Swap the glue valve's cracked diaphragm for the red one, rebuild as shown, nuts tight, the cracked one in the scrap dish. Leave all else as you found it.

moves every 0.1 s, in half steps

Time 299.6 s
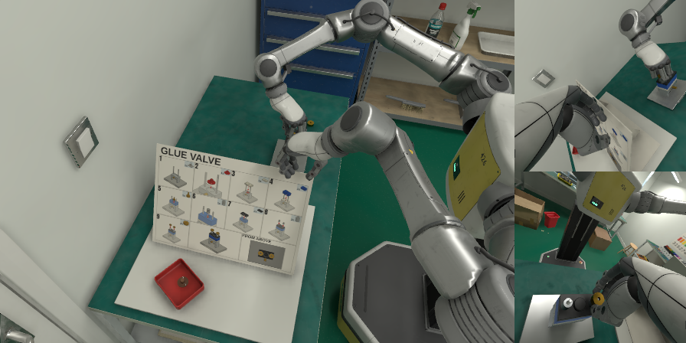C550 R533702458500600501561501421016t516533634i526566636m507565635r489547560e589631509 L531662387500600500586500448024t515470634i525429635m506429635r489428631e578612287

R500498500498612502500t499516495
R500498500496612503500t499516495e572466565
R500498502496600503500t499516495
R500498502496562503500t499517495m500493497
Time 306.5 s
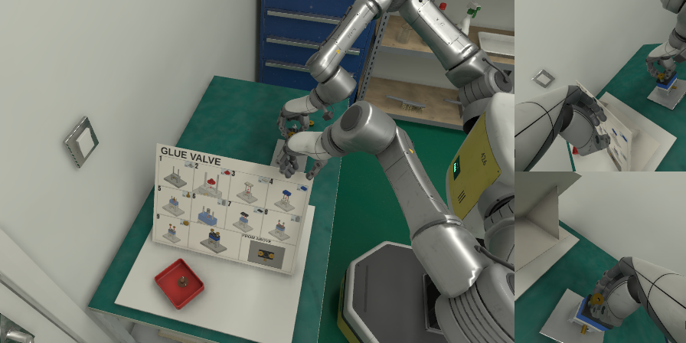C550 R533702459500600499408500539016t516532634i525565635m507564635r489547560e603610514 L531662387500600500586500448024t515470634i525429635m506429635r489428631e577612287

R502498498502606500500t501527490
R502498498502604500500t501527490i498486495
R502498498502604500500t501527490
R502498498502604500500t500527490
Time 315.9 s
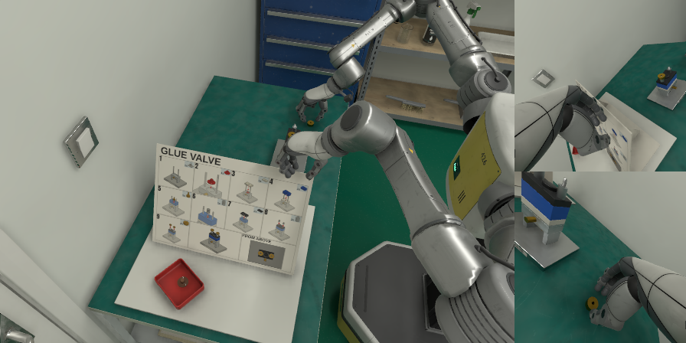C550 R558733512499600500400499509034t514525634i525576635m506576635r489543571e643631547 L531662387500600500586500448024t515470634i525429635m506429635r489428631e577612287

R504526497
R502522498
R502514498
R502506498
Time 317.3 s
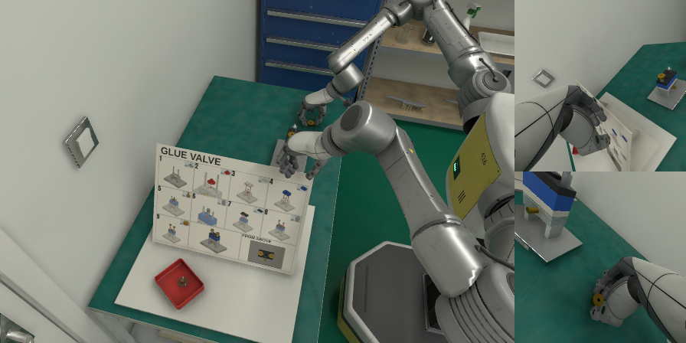C550 R558737512499600500400499509021t515530634i525567635m506567635r489543571e641633547 L531662387500600500586500448024t515470634i525429635m506429635r489428631e577612287

Rt501506500i500495500m500495500
Rt500503499i500499499m500499499
R502496500t501509497i499496498m500497498r500500498
R502488498t501516495i499493497m500494496r500500497
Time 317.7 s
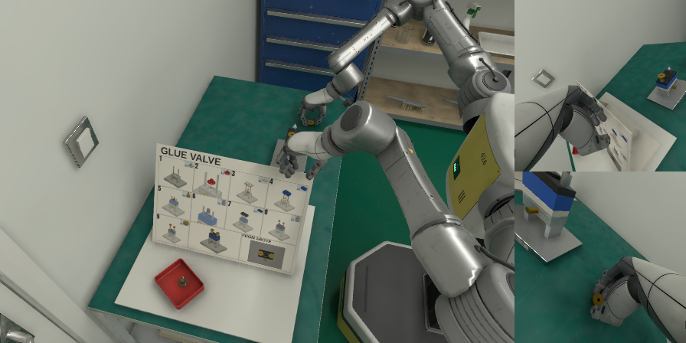C550 R558737512499600500400499509018t515532634i525567635m506566635r489543570e641633547 L531662387500600500586500448024t515470634i525429635m506429635r489428631e577612287

R502472498t502517495i499492498m500492497r500500497
R502446498t501516495i499491497r500500497e515470495
R504420497500500498500t501516495r500500497
R501400496t501516495r500500497
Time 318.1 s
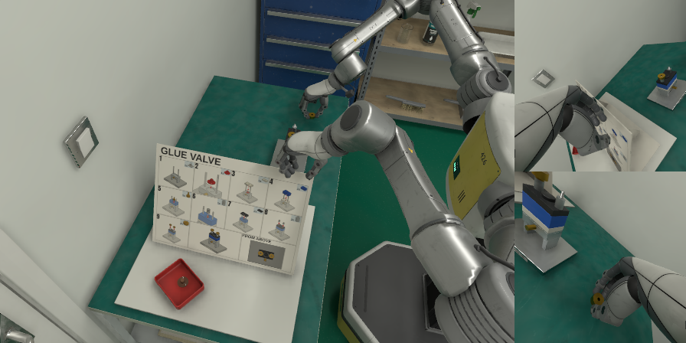C550 R558725512500600500400500509016t516533634i526566635m507565635r489543566e645628547 L531662387500600499586500448024t515470634i525429635m506429635r489428631e577612287

R501392494t501516496r500500497
R493390485500496500500t501516496r500501497
R487392472500492500500t501516496r500501497
R475406451500486500500t501516495r500501497e487470486
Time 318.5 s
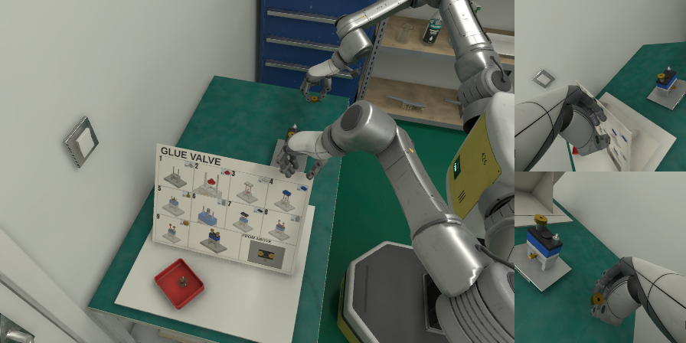C550 R556703508500600501400500506017t516533634i526566635m507565635r489544563e653622546 L531662387500600499586500448024t515470634i525429635m506429635r489428631e577612287

R464422431500482500500t501516495e458468479
R455448414500478500500t501516495r500501498e435472475
R451470405500476500500t501516495e420480471
R451486401498474500500t501516495r499502499e411486467
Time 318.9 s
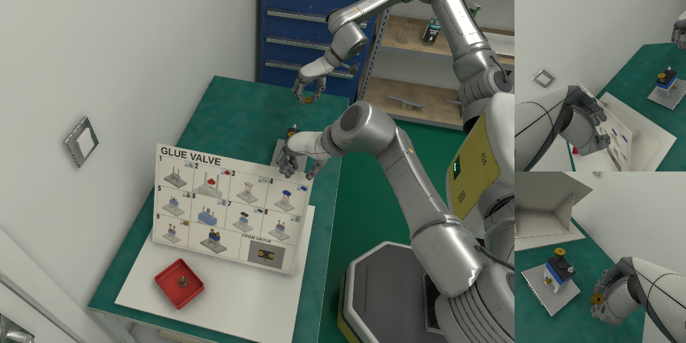C550 R547694491500600501401500490016t516533634i526566635m507565635r489545560e642616541 L531662387500600499586500448024t515470634i525429635m506429635r489428631e577612287

R451496403498474500500t501516495e411492465
R454504410498476500500t501516495e417498464
R463512425500480500500t501516495
R475514449500486502500t501516495
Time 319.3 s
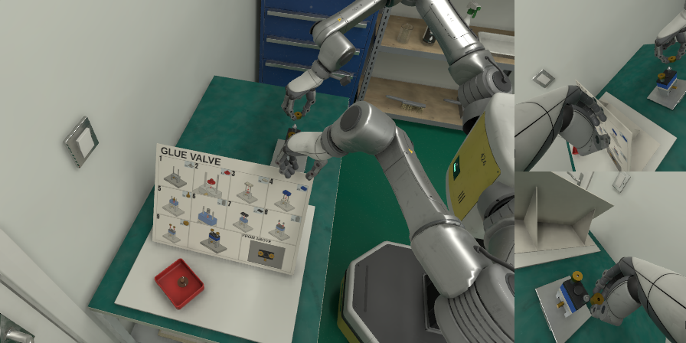C550 R538695474501600501403501474016t516533634i526566635m507565635r488547560e625615534 L531662387500600499586500448024t515470634i525429635m506429635r489428631e577612287

R489516473498492502500t501516495
R498512490t501516495
Rt501516495
Rt501516495
Rt501516495
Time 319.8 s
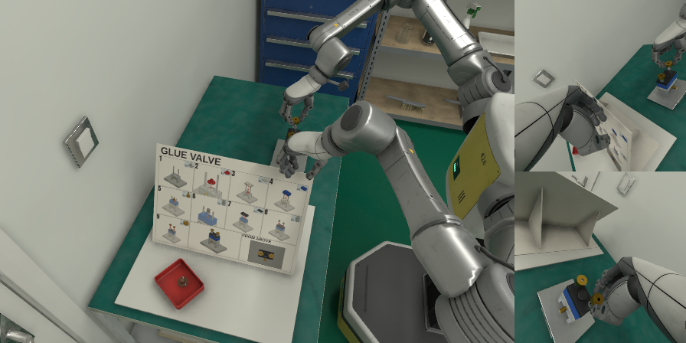C550 R537698472500600500404500472016t516533634i526566635m507565635r488547560e622616533 L531662387500600500586500448024t515470634i525429635m506429635r489428631e578612287

Rt501516495
Rt501516495
R500498500t501516495
R500502500t501516495
R502506500t501516495
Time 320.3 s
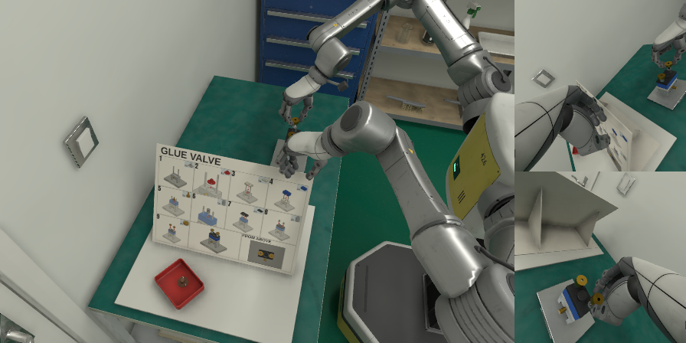C550 R536698472500600500404500472016t516533634i526566635m507565635r488547560e621617533 L531662387500600500586500448024t515470634i525429635m506429635r489428631e578612287

R502510500t501516495
R502510500t501516495
R502508500t501516495
R504506499t502516495
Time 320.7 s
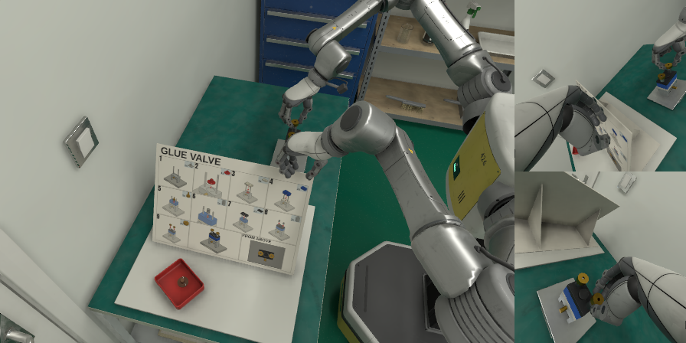C550 R536700472500600500404500472016t516533634i526566635m507565635r488547560e621617533 L531662387500600500586500448024t515470634i525429635m506429635r489428631e578612287

Rt502516495
R502502500t502516495
Rt502516495
Rt502516495
Rt502516495
Rt502516495
Rt502516495
Rt502516495
Rt502517495m500492497
Rt502518494i498491497m500492496
Rt502518494
Rt502518494
Rt502518495
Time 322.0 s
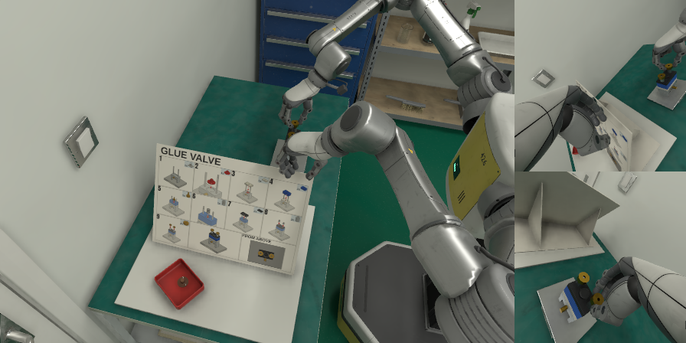C550 R536701472500600500404500472016t516533634i526566635m507565635r488547560e621618533 L531662387500600500586500448024t515470634i525429635m506429635r489428631e578612287

R502498500500502500500t502518495
R502498500500506500500t502518495
R502498500500516500500t502518495
R504498499502530500500t502518494
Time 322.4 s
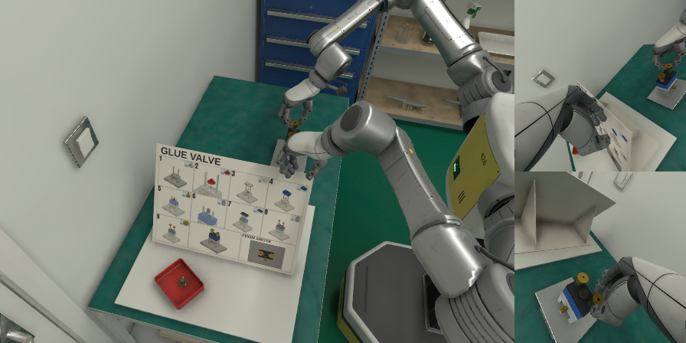C550 R536701472500600500402500480017t516533634i526566635m507565635r488547560e620617532 L531662387500600500586500448024t515470634i525429635m506429635r489428631e578612287

R504498499502556500500t502518494m499492497e472476468
R502498500502580500500
R502498500500598502500
R502498500502606502500
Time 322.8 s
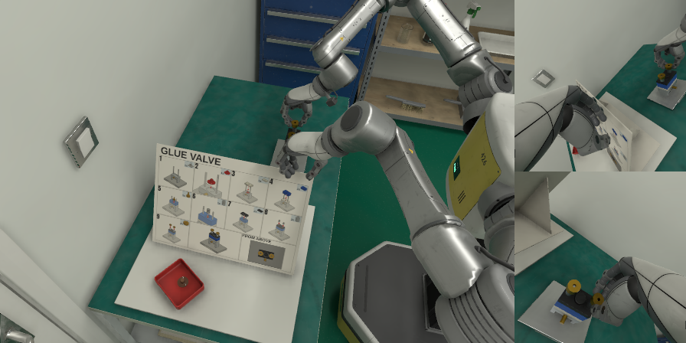C550 R536701472500600499407500537016t516533634i526566635m507565635r488547560e613611524 L531662387500600500586500448024t515470634i525429635m506429635r489428631e577612287

R502498500502610500500
R500498500502610500500
R502498500502610500500
R502498500502610500500e432514420
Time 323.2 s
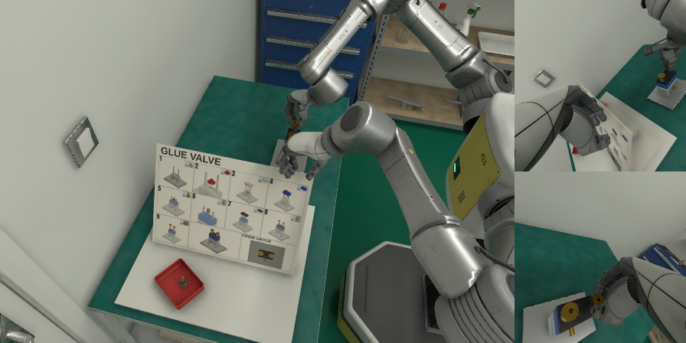C550 R536701472499600499460500592016t516532634i526565635m507564635r488547560e599610508 L531662387500600500586500448024t515470634i525429635m506429635r489428631e577612287

R502498500502610498500e438516423
R502498498502610498500t502519494i498492498
R502498500502610498500e453536451
R502498500500610500500t502518494
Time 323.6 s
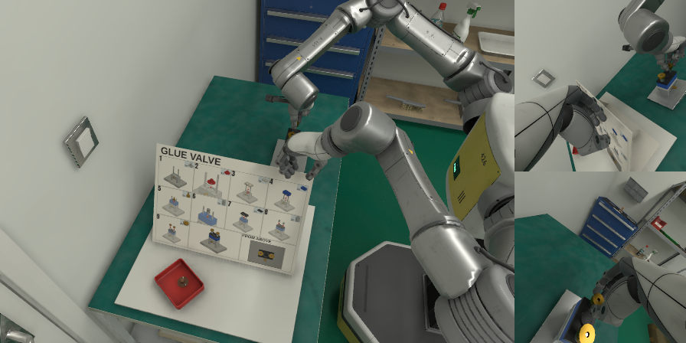C550 R537701472500600500536500593016t516533634i526566635m506565635r488547560e589614496 L531662387500600500586500448024t515470634i525429635m506429635r489428631e577612287

R502498500500610500500t502518495
R502500500498610500500t502518495
R502500500498610500500t502517495i498490497
R502498500498610500500t502517495e489546516
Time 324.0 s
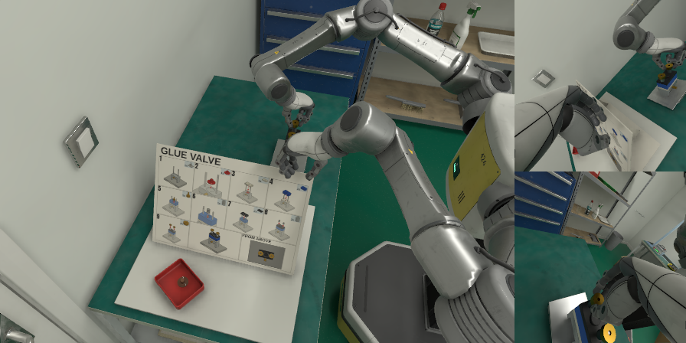C550 R537701472499600501591500541016t516533634i526566636m506565635r488547560e584624495 L531662387500600500586500448024t515470634i525429635m506429635r489428631e578612287

R502500500498610500500t502517494
R502500500498610500500t502517494
R502500500496610501500t502517494
R500500500496610503500t502517495
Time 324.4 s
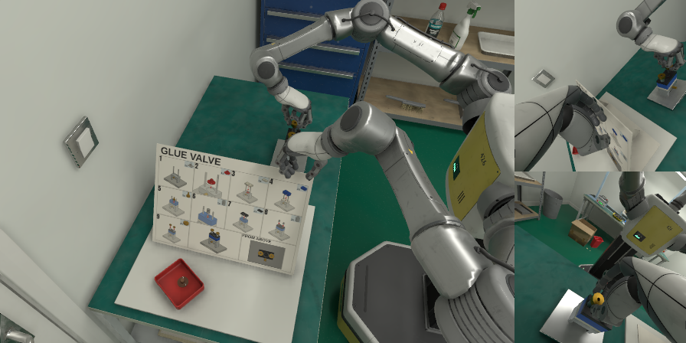C550 R537701471500600501594500465016t516533634i525566636m506565635r488547560e586630504 L531662387500600500586500448024t515470634i525429635m506429635r489428631e578612287

R500498500496610503500t502517495
R502498500498612502500t502517495i498490496
R500500500496612503500t502517495
R500498500496612503500t502518495
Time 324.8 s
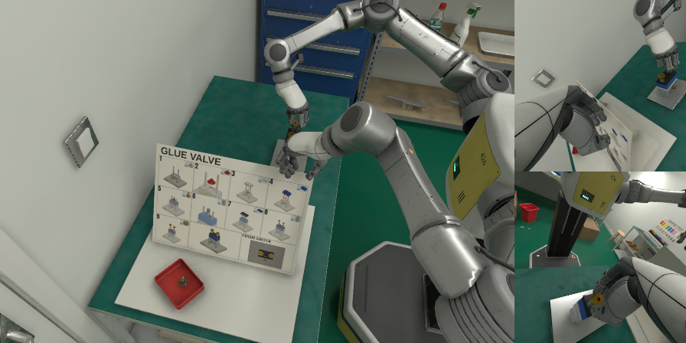C550 R536701471500600502542502409016t516532634i525566635m507564635r488547560e597630519 L531662387500600500586500448024t515470634i525429635m506429635r489428631e578612287

R500498500496610503500t502518495e576474562
R500498500496610503500t502518495m500493497
R500498500496580503500t502518494
R500498500496538503500t502518494
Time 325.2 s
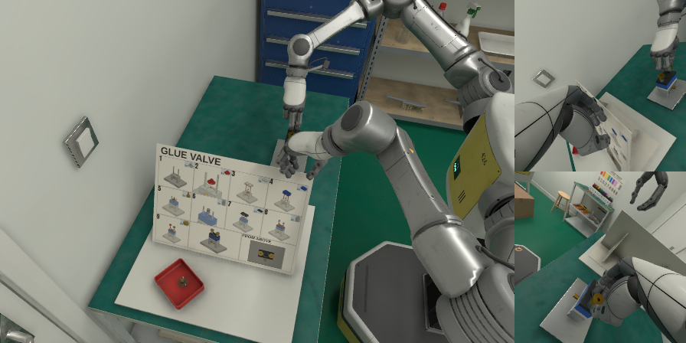C550 R536701471500600501479501402016t516532634i525566635m507564635r488547560e611624529 L531662387500600500586500448024t515470634i525429635m506429635r489428631e578612287

Rt502518494
Rt502518494
Rt501516495i499492497m500494497
Rt501507498i499496499m500497499
R502498500500496500500t500499500i499500500m499500500
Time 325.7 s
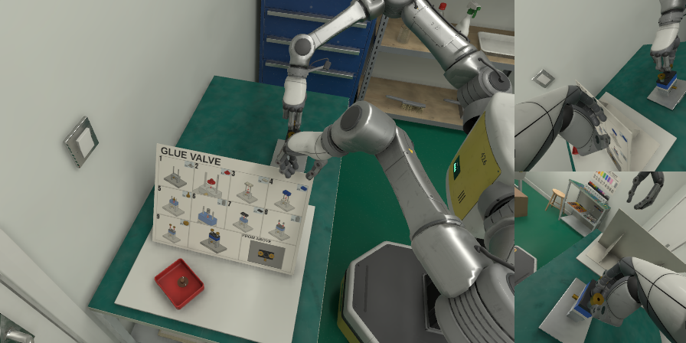C550 R536701471500600500478500402017t516532634i526566635m507565635r488547560e612623530 L531662387500600500586500448024t515470634i525429635m506429635r489428631e577612287

R502498500500488500500i500501500m500501500
R502498500500478500500i500501500
R502500500500450500500t500499500i500501500m501501500
R502500500500418500500t500499500i500502500m500502500
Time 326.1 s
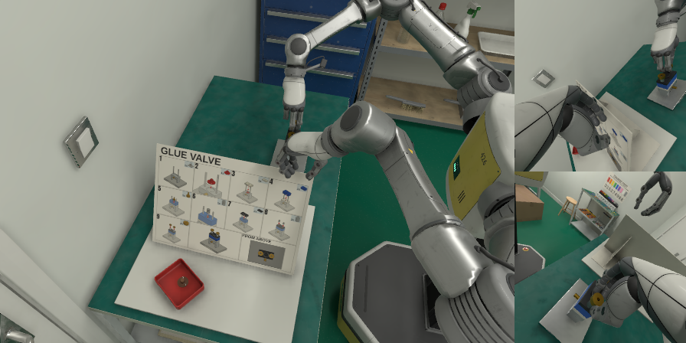C550 R536701472500600500496500400021t515530634i526568635m507566635r488547560e609626529 L531662387500600500586500448024t515470634i525429635m506429635r489428631e577612287

R502500498500396500500t499494500i500506500m500507500r500499502
R502498498502390500500m500509500r500498505e414526425
R502498498502390500500t499497500m500507500r500499506
R504498497504390499500t500501500i500502500m500503500r501499506
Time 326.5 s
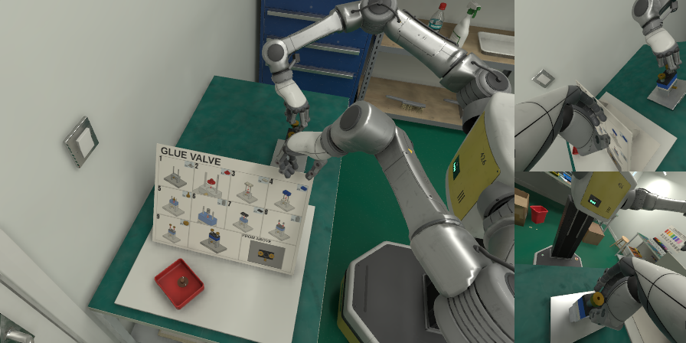C550 R536701472499600499565500424033t514525634i526574635m507575635r489545564e594631516 L531662387500600499586500448024t515470634i525429635m506429635r489428631e577612287

R504498499504390499500r501499506
R502498500504390499500t500501500e447496418
R502498500504390499500r500499503
R504498497504390499500
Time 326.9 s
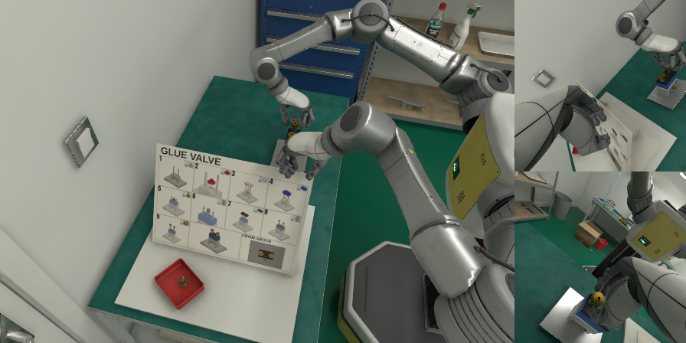C550 R536701472499600499600501493032t515527634i526575635m507575635r489544570e585630502 L531662387500600500586500448024t515470634i525429635m506429635r489428631e578612287

R504496499504390499500
R502498502504390499500
R502498502504390499500e503456469
R502498500502390502500
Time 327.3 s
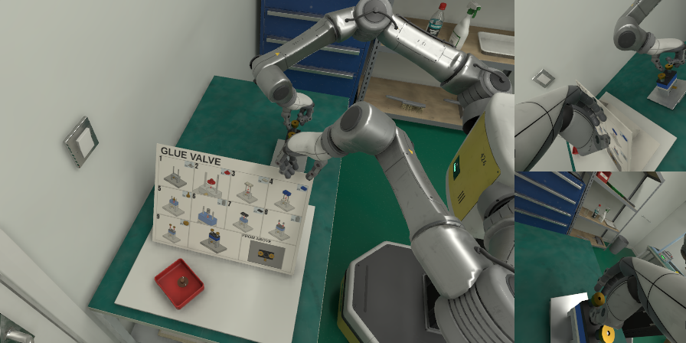C550 R536702471500600499576500565032t515527634i526575635m507575635r489544571e584623496 L531662387500600500586500448024t515470634i525429635m506429635r489428631e578612287

R502496502502390502500
R502496502502390502500
R502496502502390500500
R502496502500390500500e543462537
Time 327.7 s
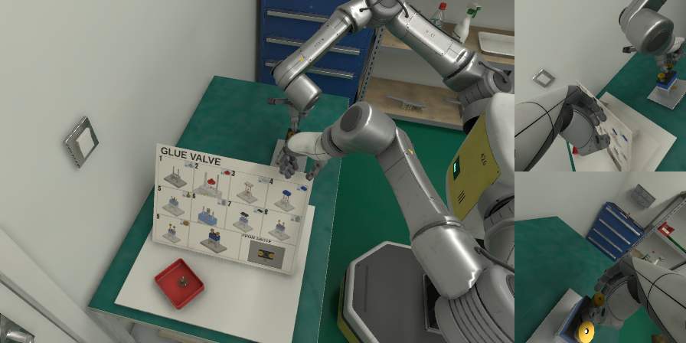C550 R536701471500600500508500600032t515527634i526575635m507575635r489544571e590614499 L531662386500600500586500448024t515470634i525429635m506429635r489428631e578612287

R504498501500390500500
R504498501500390502500
R504498501500390502500
R502496502498390502500
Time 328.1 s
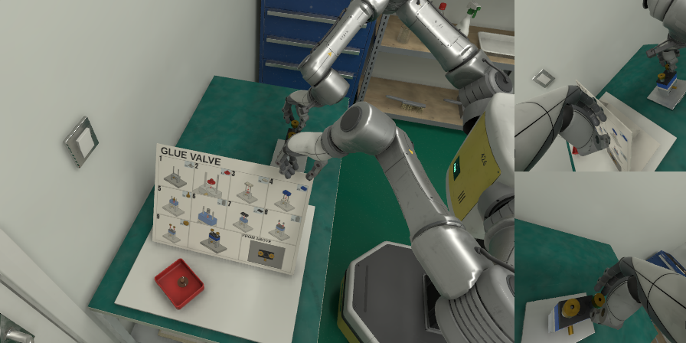C550 R536701471500600501436500576032t515527634i526575635m507575635r489544571e601610511 L531662386500600500586500448024t515470634i525429635m506429635r489428631e578612287

R504498501498390500500e571512583
R504498501498390500500
R504498501498396500500
R504498501496406501500
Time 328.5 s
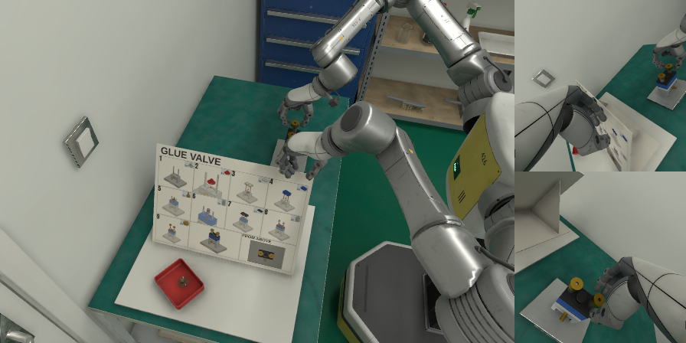C550 R537701471501600502401501510032t515527634i526575635m507575635r489544571e615613526 L531662387500600500586500448024t515470634i525429635m506429635r489428631e577612287

R502498502496420501500
R500498502496454503500
R500498502496484503500
hold
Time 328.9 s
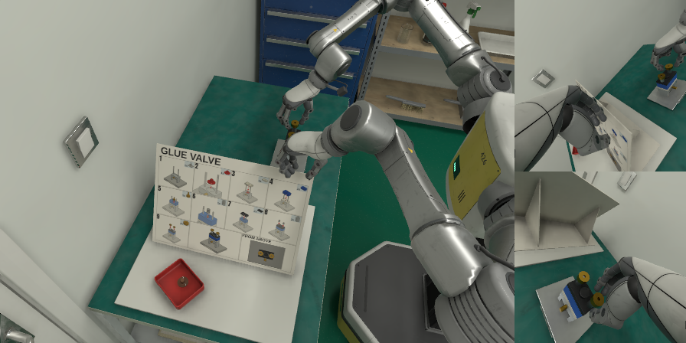C550 R536701472500600501404500474032t515527634i526575635m507575635r489544571e620619533 L531662387500600500586500448024t515470634i525429635m506429635r489428631e577612287

hold
Rt500502500i500498500m500498500
Rt501504500i500495500m500495500
Rt501504500
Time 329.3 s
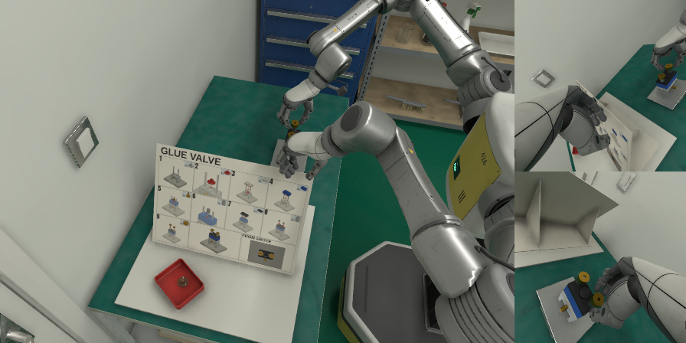C550 R536701472500600501404500474029t515528634i526573635m507573635r489544571e620619534 L531662387500600500586500448024t515470634i525429635m506429635r489428631e577612287

Rt501504500i500495500m500495500
R502498498500502500500t501503500i500495500m500495500
R502498498500504500500t500499500i500495500m500495500
R502498498500508500500i500495500m500495500e494490491
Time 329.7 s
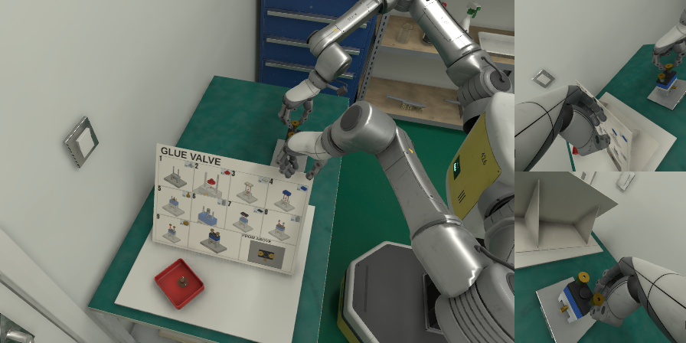C550 R536701472500600500403500475021t515530634i526567636m507567635r489544571e620619533 L531662387500600500586500448024t515470634i525429635m506429635r489428631e577612287

R504498499500518500500i500499500m500495500e491484485
R504500499500536500500t501506499i499498499m500499499
R504500499500566500500t501513497i499494498m500495497r500500498e466478465
R504498499500590500500t502519495i498491497m499492496r500500497
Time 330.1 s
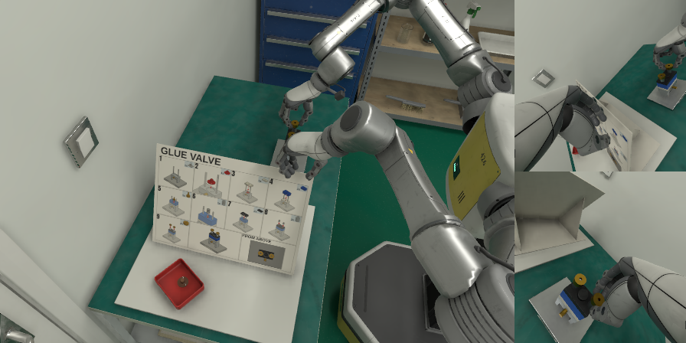C550 R537701472500600500400500501019t515531634i526566636m507567635r489544571e617615529 L531662387500600500586500448024t515470634i525429635m506429635r489428631e578612287

R502498500502604500500t501517495i498490497m499490496r500500497
R502498498502610500500t501517495r500500497
R502498498502612500500t501517495r500500497e420484412
R504498499502610500500t501517495r500500497
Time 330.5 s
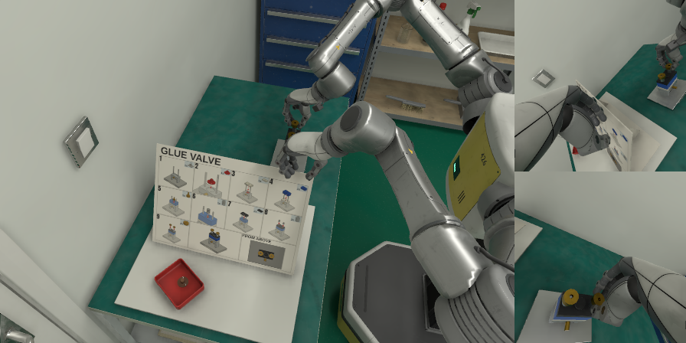C550 R536702472500600498428501569017t516532634i525565635m506566635r489544566e604611515 L531662387500600500586500448024t515470634i525429635m506429635r489428631e577612287

R504498499504610499500t501517495r500501497
R504498499504610499500t501517495r500501497
R504498497502610498500t501517495r500501497e442528437
R504498497500610498500t500517495r500501497
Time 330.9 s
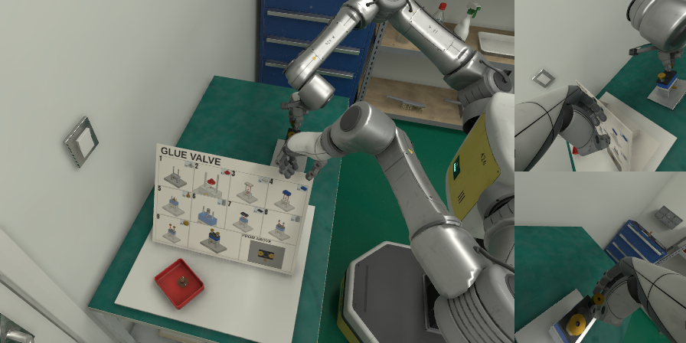C550 R536701472499600500497500600017t516532634i525566636m506566635r489545563e592614501 L531662387500600500586500448024t515470634i525429635m506429635r489428631e577612287

R504498497500610500500t500517495
R504498497500608500500t500517495r500501499
R504498497500608498500t500517495r500501499e470546481
R504498497500608498500t500517495
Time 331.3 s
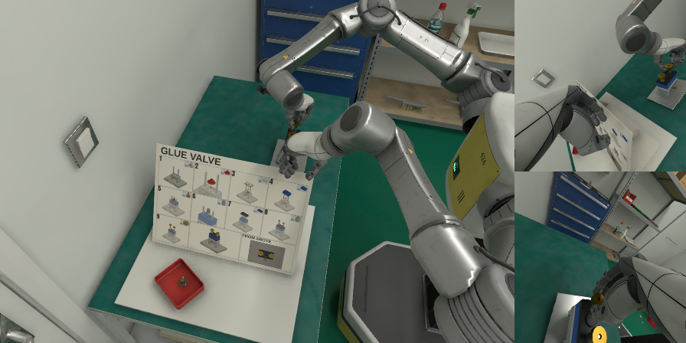C550 R537702471500600500568500573017t516532634i525566636m506566635r489546561e585622496 L531662387500600500586500448024t515470634i525429635m506429635r489428631e578612287

R502498498500608500500t500517495i499490496e487542504
R502498498498608500500t500517495
R502498498498608502500t499517495
R502498500498608500500t499516495
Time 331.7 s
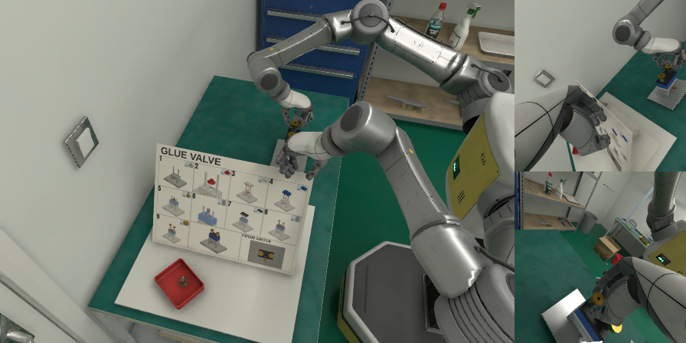C550 R536702471500600501600500504017t516533634i527566635m506566635r489546560e584629500 L531662387500600500586500448024t515470634i525429635m506429635r489428631e578612287

R502498500498608500500t499516495i497489497m500492497e526520554
R502498500498610500500t499516495
R502498500498610502500t499516495
R502498500498608502500t499517494
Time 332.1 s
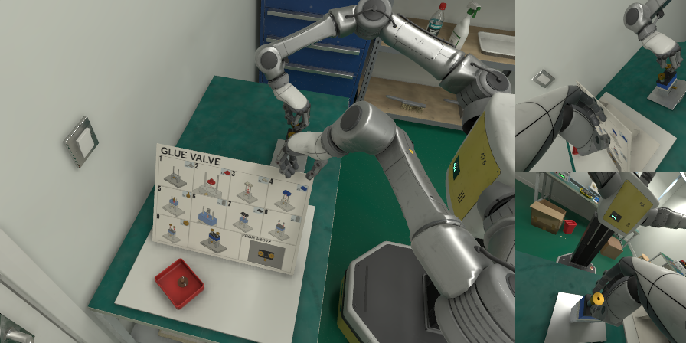C550 R536702471500600501573501432016t516532634i526566636m506565635r489546560e592631513 L531662387500600500586500448024t515470634i525429635m506429635r489428631e578612287

R502498500498608500500t499517494e567486570
R502498500498608500500t499517494m500494497
R502498500498608502500t499518495
R502498500498598502500t499518495i498491497
